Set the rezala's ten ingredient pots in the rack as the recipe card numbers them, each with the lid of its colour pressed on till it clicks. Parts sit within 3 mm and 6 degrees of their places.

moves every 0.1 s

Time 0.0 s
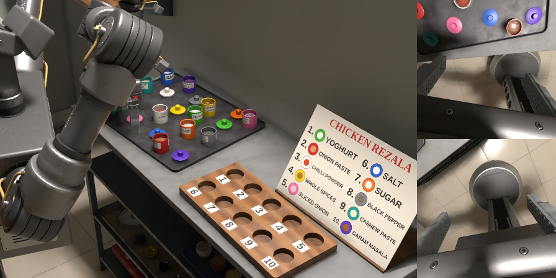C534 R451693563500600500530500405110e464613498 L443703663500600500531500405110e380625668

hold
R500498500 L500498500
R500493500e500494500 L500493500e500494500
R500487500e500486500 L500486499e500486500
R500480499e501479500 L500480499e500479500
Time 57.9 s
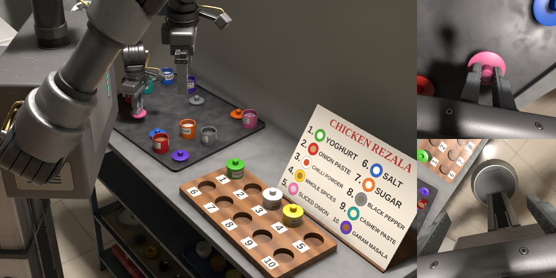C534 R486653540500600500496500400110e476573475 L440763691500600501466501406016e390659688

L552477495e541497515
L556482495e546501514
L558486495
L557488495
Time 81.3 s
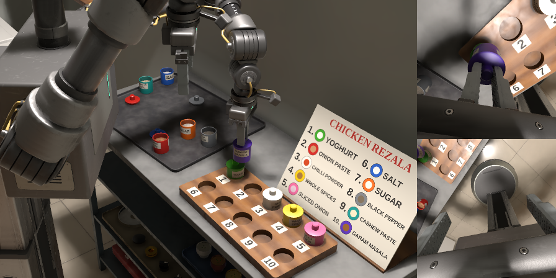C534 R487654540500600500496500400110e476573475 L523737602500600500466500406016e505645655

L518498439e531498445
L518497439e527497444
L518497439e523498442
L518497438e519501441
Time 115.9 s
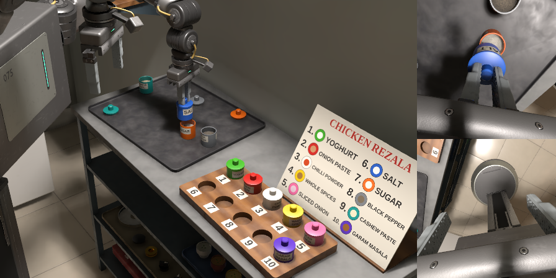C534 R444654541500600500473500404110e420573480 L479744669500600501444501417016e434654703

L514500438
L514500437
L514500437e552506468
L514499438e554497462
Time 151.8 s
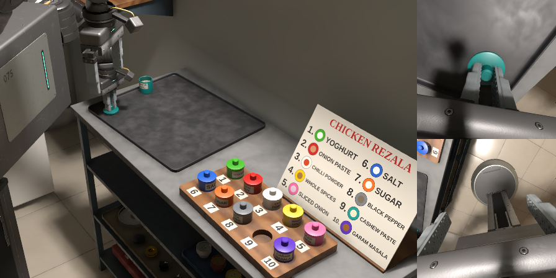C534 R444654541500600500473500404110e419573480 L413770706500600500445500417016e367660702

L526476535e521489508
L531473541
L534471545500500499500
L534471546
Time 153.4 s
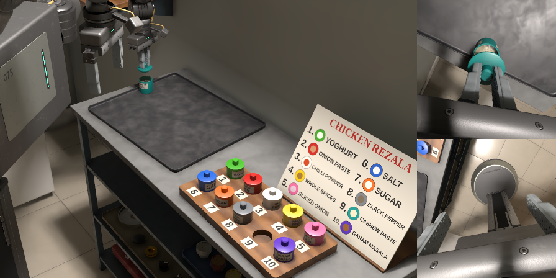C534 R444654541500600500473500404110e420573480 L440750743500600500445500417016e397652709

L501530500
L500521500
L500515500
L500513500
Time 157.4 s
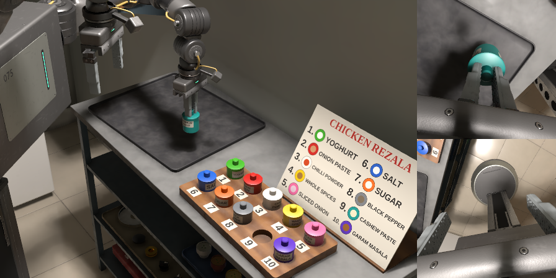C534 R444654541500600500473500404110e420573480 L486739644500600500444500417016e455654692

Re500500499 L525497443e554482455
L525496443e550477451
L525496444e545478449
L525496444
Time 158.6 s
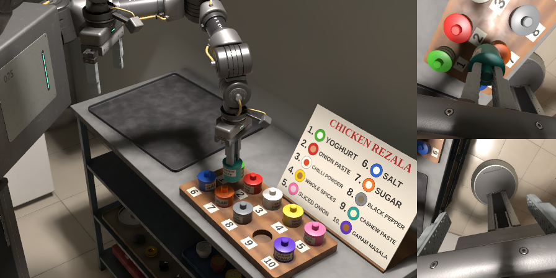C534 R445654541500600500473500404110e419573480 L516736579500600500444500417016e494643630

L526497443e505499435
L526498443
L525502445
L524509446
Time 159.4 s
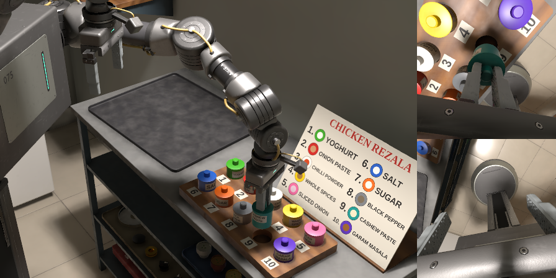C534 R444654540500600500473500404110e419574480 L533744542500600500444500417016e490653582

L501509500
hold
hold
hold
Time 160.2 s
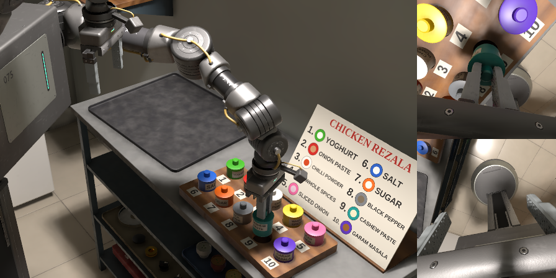C534 R444654540500600500473500404110e419574480 L533750542500600500444500417016e490658580

L501522501
L500516500
L500512499
L500506500
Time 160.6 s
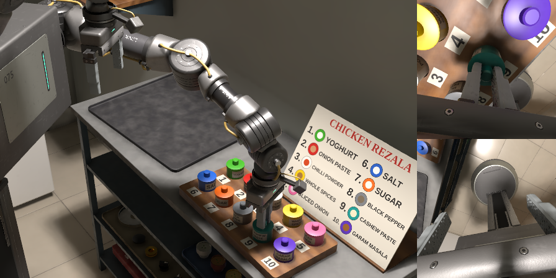C534 R444654540500600500473500404110e419574480 L533757542500600500444500417016e488664578

L500503500
hold
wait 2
L499501500500500500518
hold
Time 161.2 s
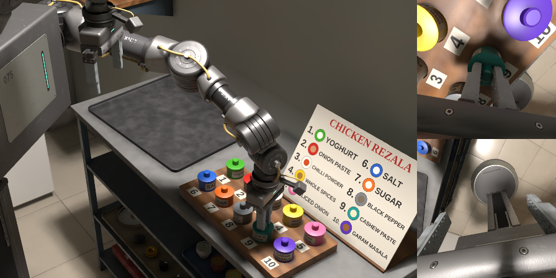C534 R444654540500600500473500404110e419574480 L533758542501600500444500417016e488664578

hold
hold
hold
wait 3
L500487500
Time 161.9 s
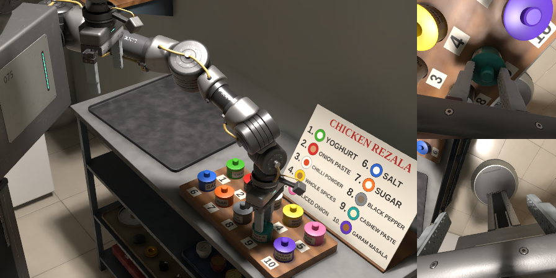C534 R444654541500600500473500404110e419574480 L533758542500600500444500417034e488664578

L498472499500500500540
L495454496500499500540
L489447492500500500540
L480446485500500501540
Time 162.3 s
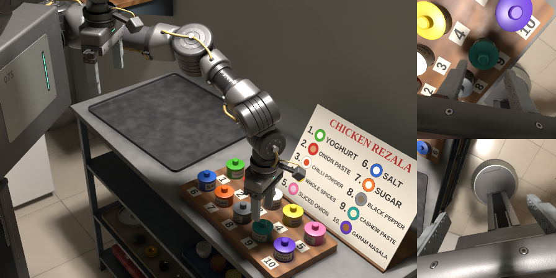C534 R445654541500600500473500404110e419574480 L531744540501600500445500417061e491654582

L472454480500500501540e500460503
L470468478500500501536e497467497
L474482481
L483494488
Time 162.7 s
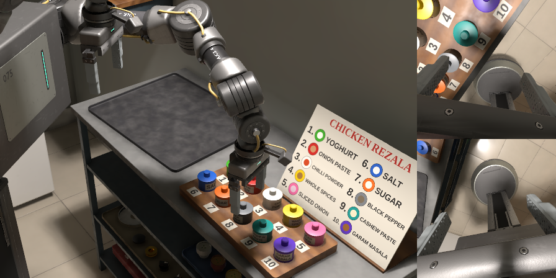C534 R444654540500600500473500404110e420573480 L521730533500600500444500417109e490641582

hold
hold
L500500501500500500500
hold
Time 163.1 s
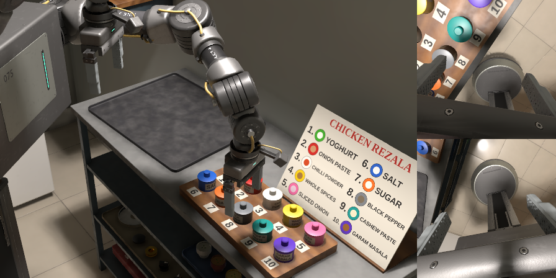C534 R445654541500600500473500404110e419573480 L519730532500600500444500417110e490641582

hold
hold
hold
hold
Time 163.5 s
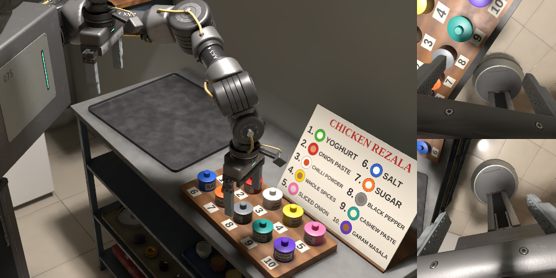C534 R444654540500600500473500404110e419573480 L519730532500600500444500417110e490641582

hold
hold
hold
hold
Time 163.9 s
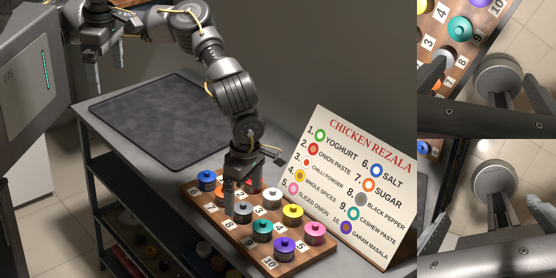C534 R444654540500600500473500404110e419573480 L519730532500600500444500417110e490641582

hold
hold
hold
hold
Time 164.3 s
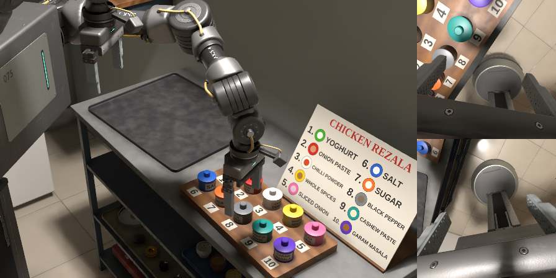C534 R444654540500600500473500404110e419573480 L519730532500600500444500417110e490641582

done
